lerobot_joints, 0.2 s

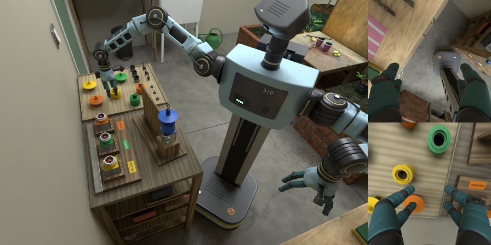R joints 13 118 -63 76 -43 58 71, 232 -698 945, 1 1 -100, 49 87 2, 55, tips 18 -36 131, 19 36 131, -19 36 131, -19 -36 131. L joints 90 80 -72 133 -78 103 -36, 340 277 1069, 0 0 -100, 0 -100 0, 112, tips 19 66 131, 19 -66 131, -19 -66 131, -19 66 131. Torso joints 719. Base. Camera 812 89 1708, -59 -33 -74, -54 84 5
{"right_j1.pos": 12.6, "right_j2.pos": 117.6, "right_j3.pos": -62.7, "right_j4.pos": 75.6, "right_j5.pos": -43.1, "right_j6.pos": 57.5, "right_j7.pos": 71.4, "right_grip.pos": 50, "right_thumb_x.pos": 18.5, "right_thumb_y.pos": -35.9, "right_thumb_z.pos": 130.8, "right_index_x.pos": 18.6, "right_index_y.pos": 35.6, "right_index_z.pos": 131.1, "right_middle_x.pos": -18.6, "right_middle_y.pos": 35.9, "right_middle_z.pos": 131.4, "right_ring_x.pos": -18.6, "right_ring_y.pos": -35.7, "right_ring_z.pos": 130.9, "left_j1.pos": 89.8, "left_j2.pos": 79.9, "left_j3.pos": -71.9, "left_j4.pos": 132.8, "left_j5.pos": -77.6, "left_j6.pos": 103.0, "left_j7.pos": -35.7, "left_grip.pos": 100, "left_thumb_x.pos": 18.6, "left_thumb_y.pos": 66.1, "left_thumb_z.pos": 131.0, "left_index_x.pos": 18.6, "left_index_y.pos": -66.1, "left_index_z.pos": 131.0, "left_middle_x.pos": -18.6, "left_middle_y.pos": -66.1, "left_middle_z.pos": 131.0, "left_ring_x.pos": -18.6, "left_ring_y.pos": 66.1, "left_ring_z.pos": 131.0, "t1.pos": 718.6, "forward.pos": 0.0, "left.pos": 0.0, "turn_left.pos": 0.0}

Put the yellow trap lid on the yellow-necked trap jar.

{"right_j1.pos": 16.5, "right_j2.pos": 113.6, "right_j3.pos": -72.4, "right_j4.pos": 66.3, "right_j5.pos": -39.2, "right_j6.pos": 57.6, "right_j7.pos": 60.7, "right_grip.pos": 50, "right_thumb_x.pos": 18.5, "right_thumb_y.pos": -35.3, "right_thumb_z.pos": 130.3, "right_index_x.pos": 18.6, "right_index_y.pos": 36.4, "right_index_z.pos": 130.7, "right_middle_x.pos": -18.6, "right_middle_y.pos": 35.4, "right_middle_z.pos": 131.1, "right_ring_x.pos": -18.6, "right_ring_y.pos": -35.3, "right_ring_z.pos": 130.7, "left_j1.pos": 89.8, "left_j2.pos": 79.8, "left_j3.pos": -71.9, "left_j4.pos": 132.8, "left_j5.pos": -77.7, "left_j6.pos": 103.1, "left_j7.pos": -35.6, "left_grip.pos": 100, "left_thumb_x.pos": 18.6, "left_thumb_y.pos": 66.1, "left_thumb_z.pos": 131.0, "left_index_x.pos": 18.6, "left_index_y.pos": -66.1, "left_index_z.pos": 131.0, "left_middle_x.pos": -18.6, "left_middle_y.pos": -66.1, "left_middle_z.pos": 131.0, "left_ring_x.pos": -18.6, "left_ring_y.pos": 66.2, "left_ring_z.pos": 131.0, "t1.pos": 718.6, "forward.pos": 0.0, "left.pos": 0.0, "turn_left.pos": 0.0}
